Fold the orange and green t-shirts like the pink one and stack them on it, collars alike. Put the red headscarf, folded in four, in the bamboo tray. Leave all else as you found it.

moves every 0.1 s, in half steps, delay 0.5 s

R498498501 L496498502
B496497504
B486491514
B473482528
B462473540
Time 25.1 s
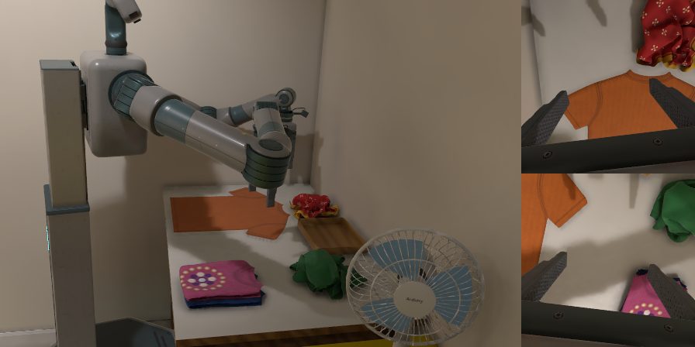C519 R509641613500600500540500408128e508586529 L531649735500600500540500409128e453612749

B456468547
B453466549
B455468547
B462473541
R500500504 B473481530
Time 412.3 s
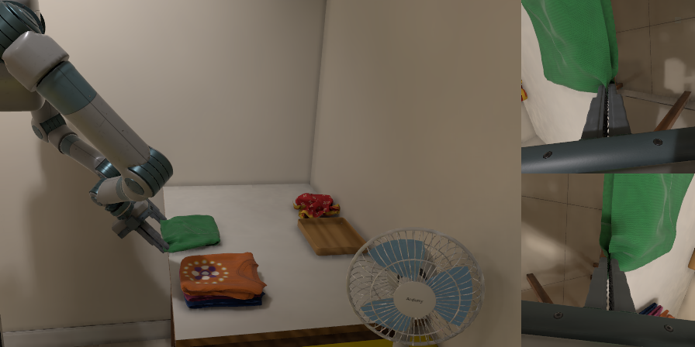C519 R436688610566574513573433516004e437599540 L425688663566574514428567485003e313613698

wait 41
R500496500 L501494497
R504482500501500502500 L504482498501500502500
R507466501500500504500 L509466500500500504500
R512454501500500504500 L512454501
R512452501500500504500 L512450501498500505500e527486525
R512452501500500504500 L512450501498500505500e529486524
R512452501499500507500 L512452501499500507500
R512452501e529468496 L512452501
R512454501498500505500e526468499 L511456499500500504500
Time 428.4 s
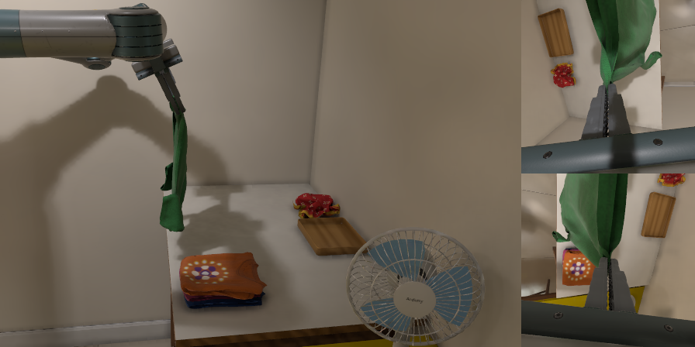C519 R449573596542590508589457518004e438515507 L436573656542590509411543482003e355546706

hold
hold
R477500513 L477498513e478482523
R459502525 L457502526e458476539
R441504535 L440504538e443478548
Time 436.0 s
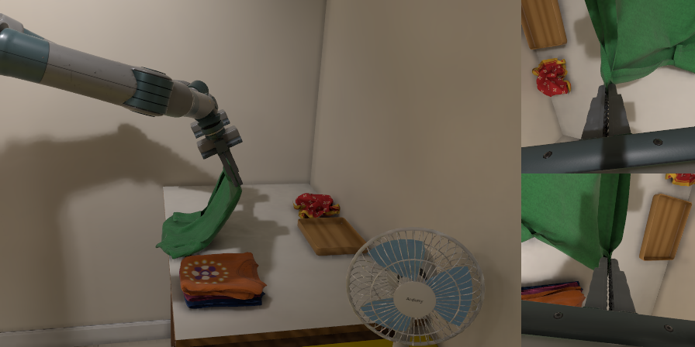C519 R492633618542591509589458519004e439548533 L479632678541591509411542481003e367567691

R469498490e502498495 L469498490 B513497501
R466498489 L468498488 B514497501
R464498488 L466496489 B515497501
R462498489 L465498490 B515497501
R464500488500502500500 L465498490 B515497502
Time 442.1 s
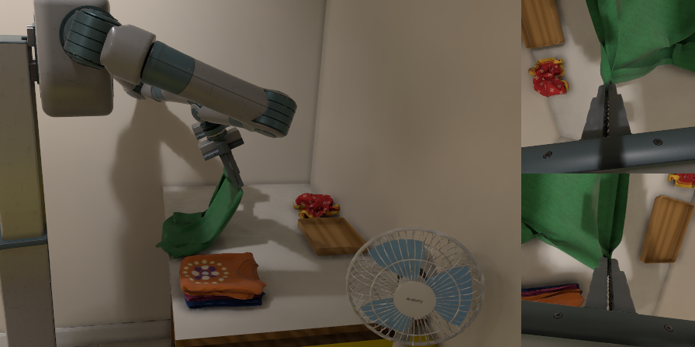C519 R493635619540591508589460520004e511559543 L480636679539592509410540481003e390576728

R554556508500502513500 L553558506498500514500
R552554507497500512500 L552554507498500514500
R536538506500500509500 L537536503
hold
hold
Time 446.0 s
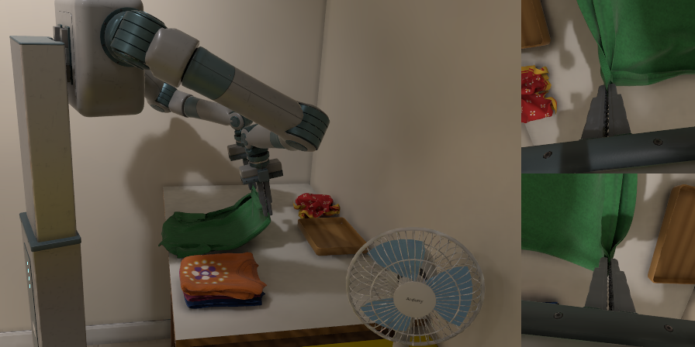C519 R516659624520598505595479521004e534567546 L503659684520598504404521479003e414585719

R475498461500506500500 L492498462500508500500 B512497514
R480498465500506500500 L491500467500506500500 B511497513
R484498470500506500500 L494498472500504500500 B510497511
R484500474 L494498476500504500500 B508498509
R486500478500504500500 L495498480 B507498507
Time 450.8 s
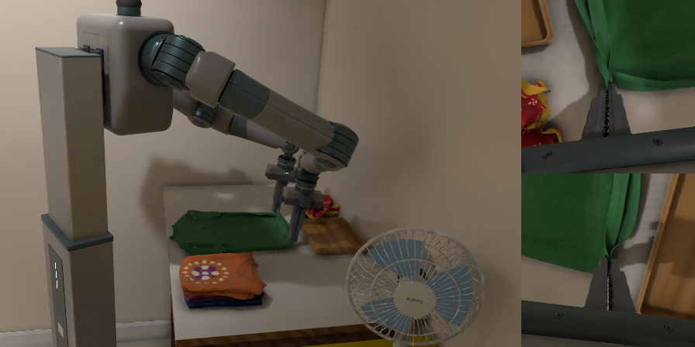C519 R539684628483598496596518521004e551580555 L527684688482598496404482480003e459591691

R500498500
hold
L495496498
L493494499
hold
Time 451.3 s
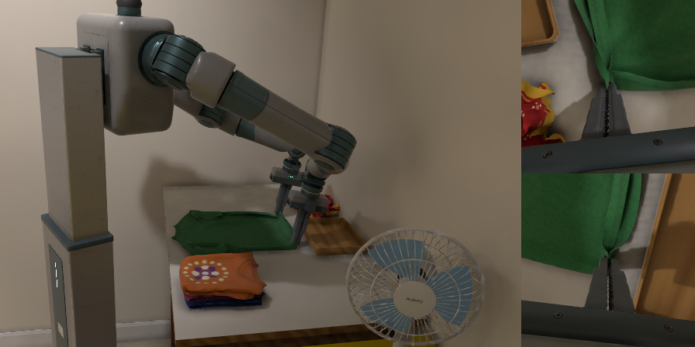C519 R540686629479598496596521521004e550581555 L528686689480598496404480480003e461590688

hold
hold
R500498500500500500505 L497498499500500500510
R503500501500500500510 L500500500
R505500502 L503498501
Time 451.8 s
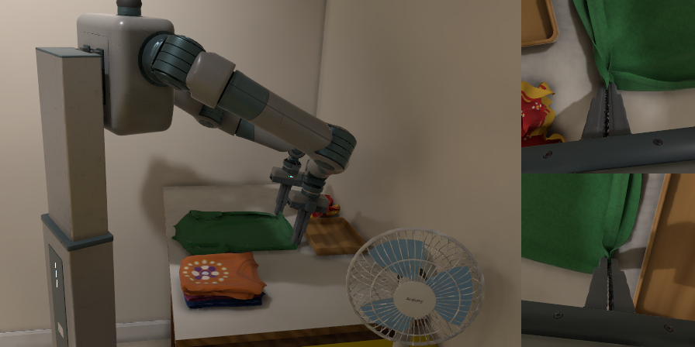C519 R541686629480598496596521521004e550581555 L528686689480598496404480480003e461590689

R505500502500500500506 L504498500500500500507
R505498502 L505496502
R505496502 L505498502
R508494503 L508496503
R511494504 L510494502
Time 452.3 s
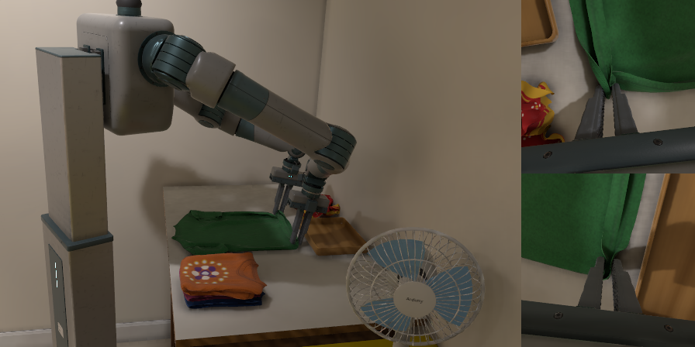C519 R541686629479598496596521521014e550581556 L528686689480598496404479480013e462589688

R512490503 L512490503
R512488503 L512486501
R510484502 L509482500
R507484501499500498503e506488508 L504478500502498499503
R503482501500504496500 L501480502503496497500
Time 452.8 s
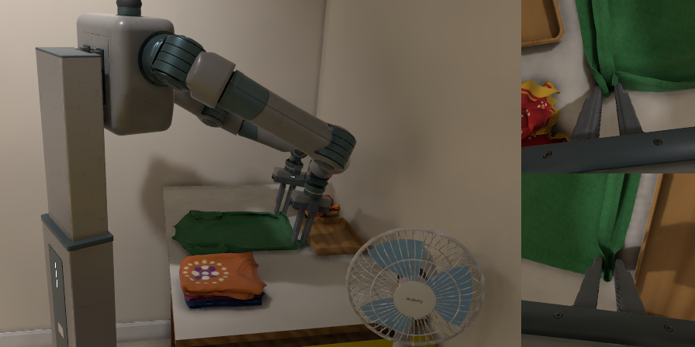C519 R543686629479598496596521521020e551581556 L531686689480598495404479480020e466587682

R499482503499508494500 L495480502504492494500
R496482500500510491500 L487480501503490492500
R491478500499514489500 L482476499502486490500
R488470497500516487500 L482468499503484488500
R484458499501520484505 L479458498504480485505
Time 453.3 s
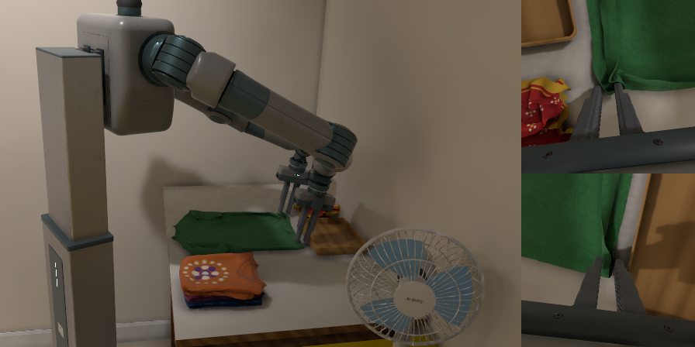C519 R546684630480598496596521521023e552579557 L534684690480598496404479479023e471583677

R479450497501520484500 L476450500503480483500
R472444497501522484503 L470444501503478483500e435506575
R466440498501522484500 L463438501503478483500
R471446498500518487500 L465446501503482488500
R481466498500510491500 L476466500
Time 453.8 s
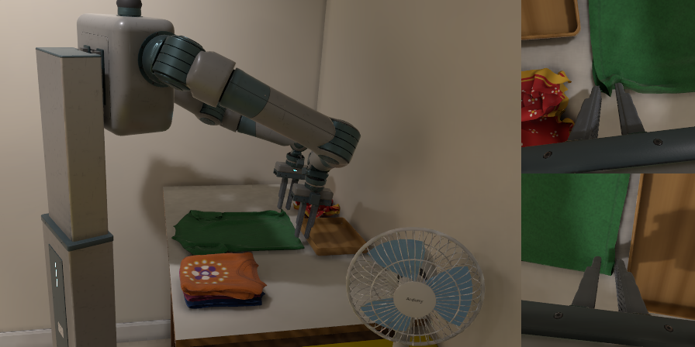C519 R545679630487599498599513511023e553576553 L533679690487599497406487470023e457589696

L488486499499496498503
hold
hold
hold
R496496500
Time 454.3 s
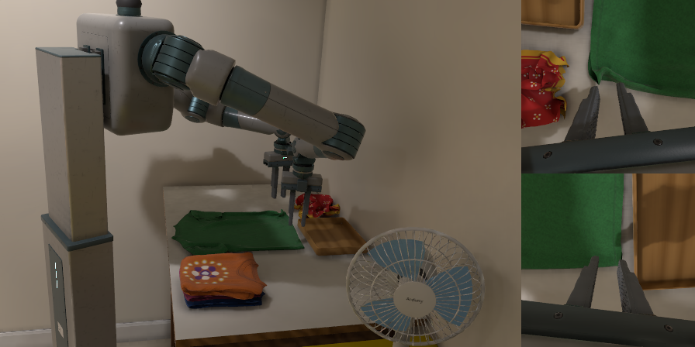C519 R540667629499600500600501496030e555572550 L526667690500600500411500455028e444590711

hold
hold
hold
hold
hold
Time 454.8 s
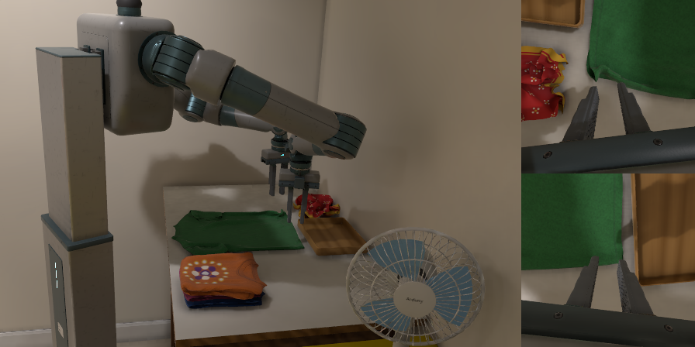C519 R540667629500600500600500495030e555572550 L526667690500600500411500454031e443590711

R496498502
R494496501
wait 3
R496492506500512500500 L472492495500488500500
R494486511500524500503 L447484489500478500503
R493482519500534500500 L428482487500470500500
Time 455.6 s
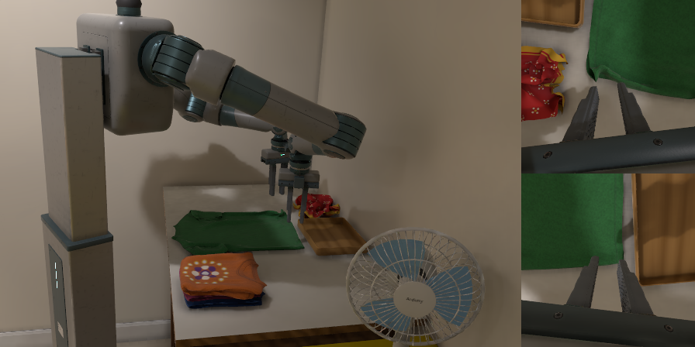C519 R539667629500600500600500495030e555572550 L526666690500600500411500454031e443590711

R492482521500534500500e501498522 L425482484500470500500
R493484523500534500500 L427486485500468500500
R494486525500534500503 L426488483500468500500
R493488527500536500500 L429488484500468500500
R491490528499536498500 L431490483498468501503
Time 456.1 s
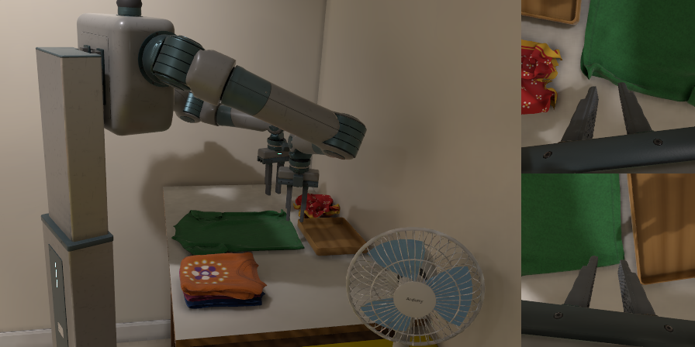C519 R539665631500600500599500484033e555572551 L519665688500600500416500446034e438593714

R490492531499534498500 L431492483499468503500
R491492533500534500504 L431496483499468503505
R490494535500534500500 L433496482501470502500
R492496535500534500500 L435496483500470500506
R490498540500534500500 L437498482500470500500
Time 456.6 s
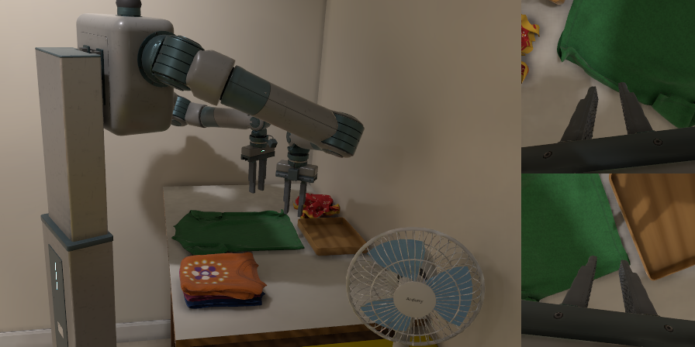C519 R537662636500600500591500458036e554573556 L504662685501600500432501427034e425598719

R490500542500534500500 L437498482498468501500
R489502544500536500500 L438500484498468501500
R491504548502536499500 L440502483501468502500
R490508551502534499500 L442506483501470502500
R492510554502534499500 L443508480501470502500
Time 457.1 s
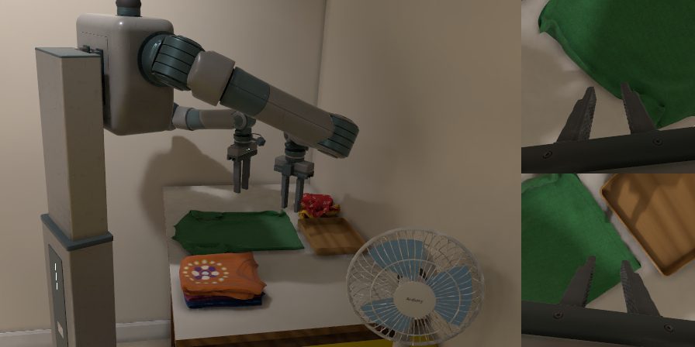C519 R536662644500600500577500436040e552576563 L490661681501600500451501413040e414603720

R492510559500534500500e478512563 L443512482500470500500
R491512563500534500500 L443514482500470500500
R491516568499534498500 L445518481500470500500
R489518569501536497500 L447522480498470501500
R490520570502536499500 L447524480500470500500
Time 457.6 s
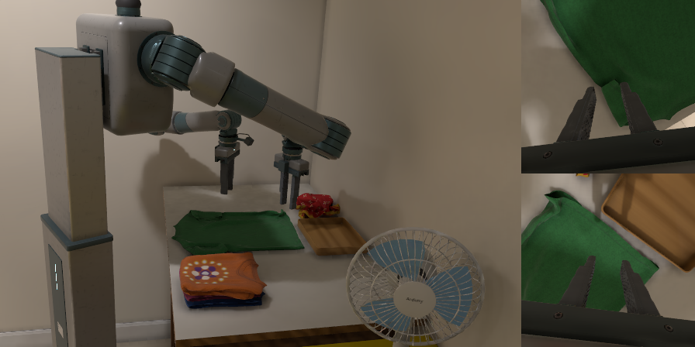C519 R534663655500600500558500418040e549580572 L477662678500600500473500404040e404608719

R491520572502534499500 L449524479500470500500
R493524576502534499500 L451526478500470500500
R492524574502532499500 L454526481500472500500e461516487
R493516552502524499500 L467518486500480500500
R496506526 L483508492
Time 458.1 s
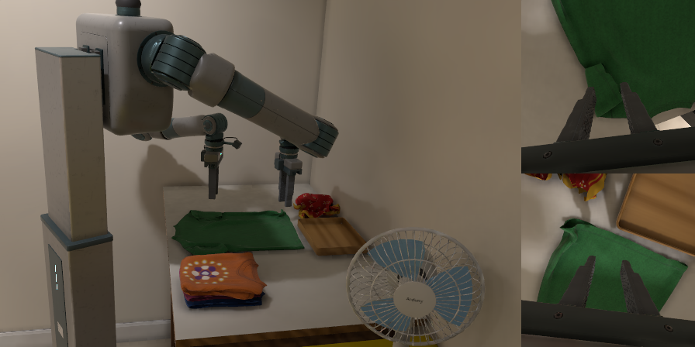C519 R532667670500600500534500406040e542583587 L465667674500600500496500400040e393613716

hold
R501498497
hold
hold
hold
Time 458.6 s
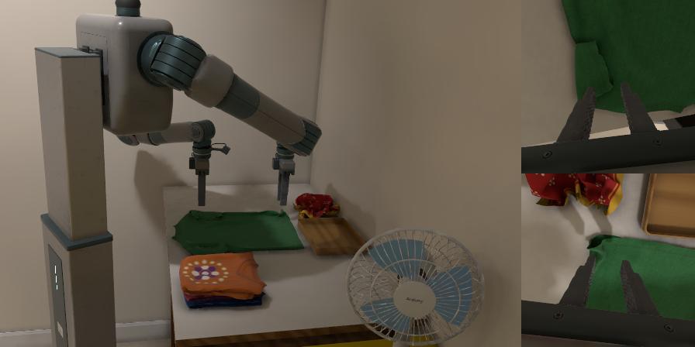C519 R531672683499600500514500401040e534586600 L457671671501600500514500401040e384617713

L499500498
R501498497 L501500497
hold
hold
hold
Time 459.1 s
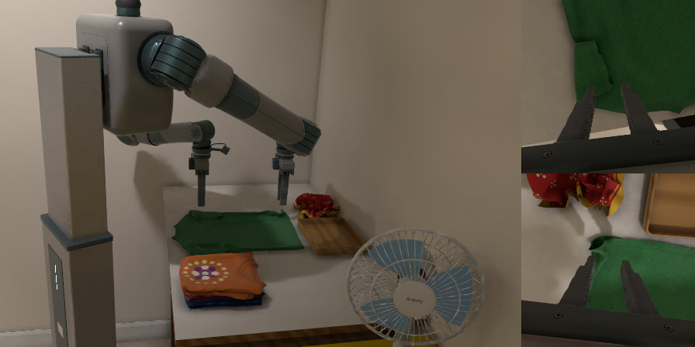C519 R531672683500600500514500401040e534586600 L457671671500600500514500401040e384617713

R498516501 L496520500
R497536503500498500497e481510517 L492540501
R494550505e474516525 L488552503
R494548507 L488550503500498500500
R496542506 L490544502
R498538505501498497500 L491540500500498500500
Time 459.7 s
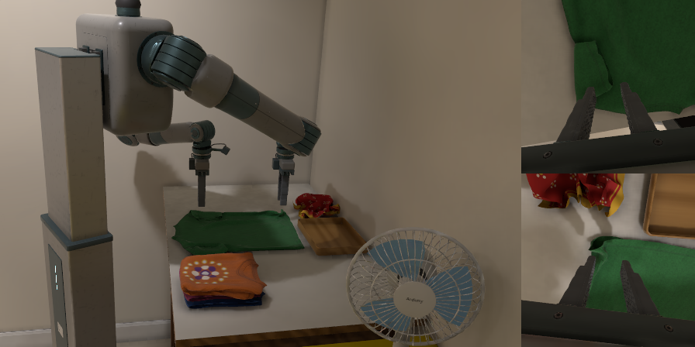C519 R531672683500600500514500401040e534586600 L457672670500600500514500401040e384617713

R497530503 L493532499
R496524502500498500500 L494526501500498500500
R498516501500498500500 L496516500
R498510501 L497510499
hold
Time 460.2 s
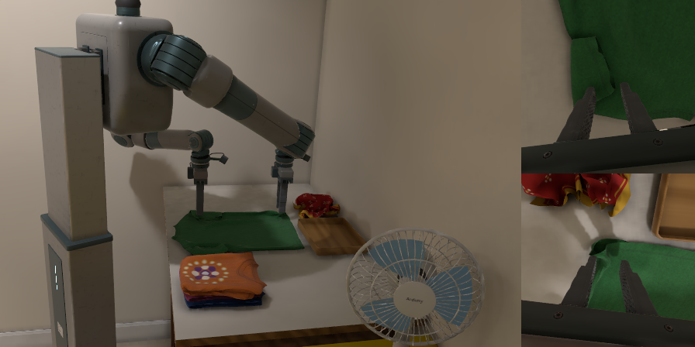C519 R530682685499600500514500401037e529590604 L455682671500600500515500401040e380618711

L499502498
hold
R501498497500500500494 L499500498502500499494
L499498498
L499498498500500500492
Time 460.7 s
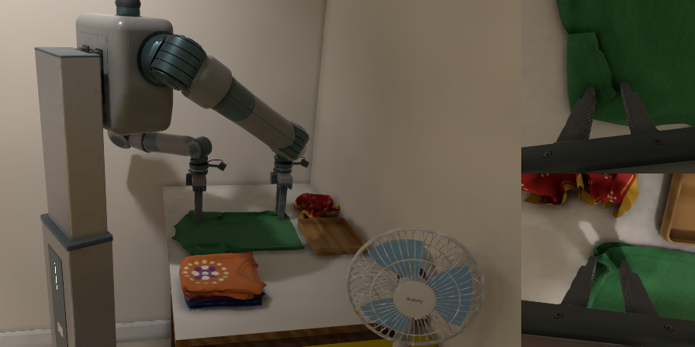C519 R530686686500600500516500401037e526591605 L454687672500600500516500401040e379619710

hold
hold
hold
hold
hold
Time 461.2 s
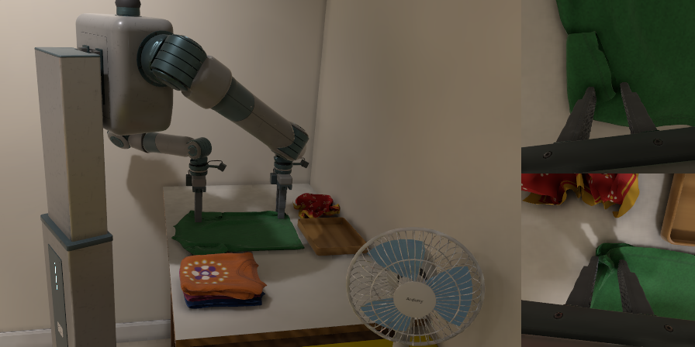C519 R530687686500600500516500401031e526591606 L454687672500600500516500401040e378619710

R498498496500500500495 L499498498500500500495
hold
hold
hold
R501498497502500499495 L498498496502500499494
hold
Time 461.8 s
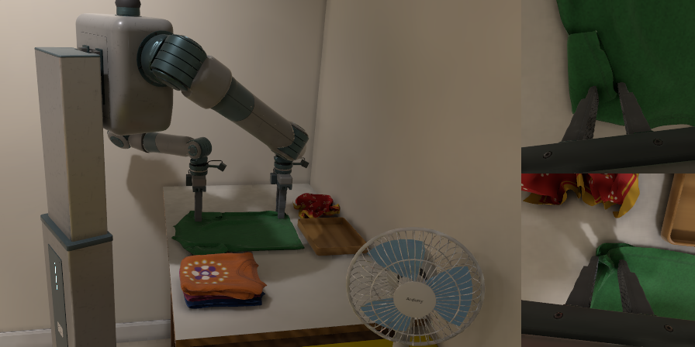C519 R530687686500600500516500401031e526591606 L454687672500600500516500401027e379619710

hold
R498496496
hold
hold
L501498497500500500503
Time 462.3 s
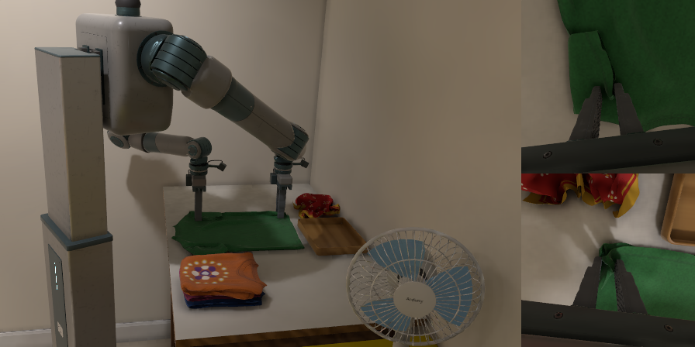C519 R530687686500600500516500401021e526591605 L454687672500600500516500401021e378619710

R499498498
hold
hold
L499500498500500500503
L499500498500500500497
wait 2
L499498498
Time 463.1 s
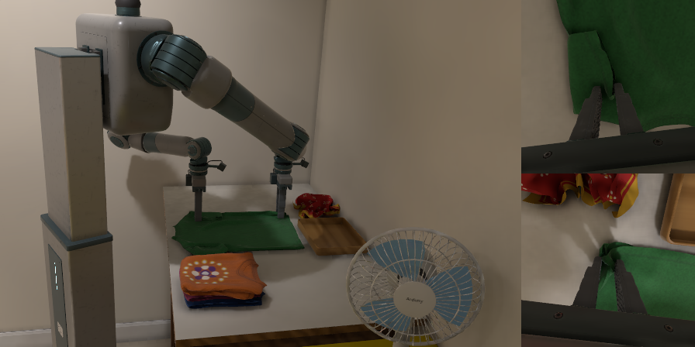C519 R530687686500600500516500401021e526591605 L454687671500600500516500401024e379619710

hold
hold
L499498498500500500503
hold
hold
L499498498500498500497
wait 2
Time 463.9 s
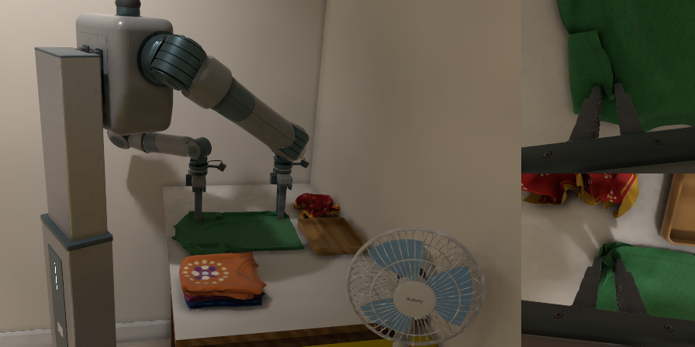C519 R530687686500600500516500401021e526591605 L454687671500600500516500401024e378619710

hold
hold
hold
L499498498500502500503
hold
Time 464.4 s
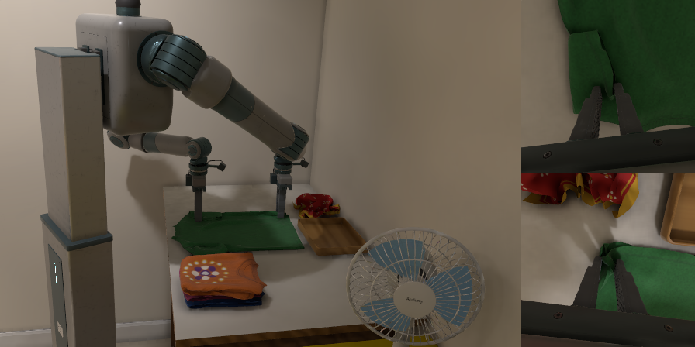C519 R530687686500600500516500401021e526591605 L454687672500600500517500401021e378619710

L499498498500500500497
hold
hold
hold
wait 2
L499500498500500500503
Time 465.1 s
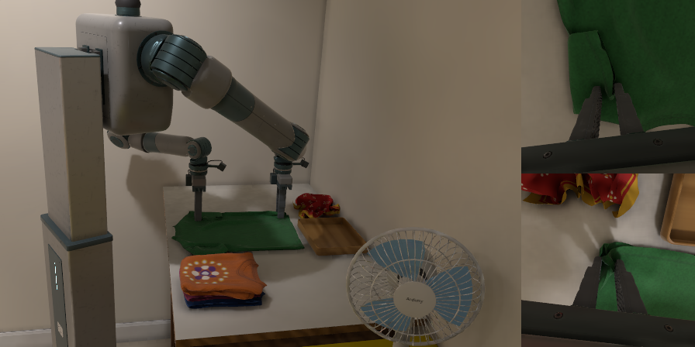C519 R530687686500600500516500401021e526591605 L454687672500600500516500401021e378619710

hold
hold
L499498498502500499497
hold
hold
L501498497
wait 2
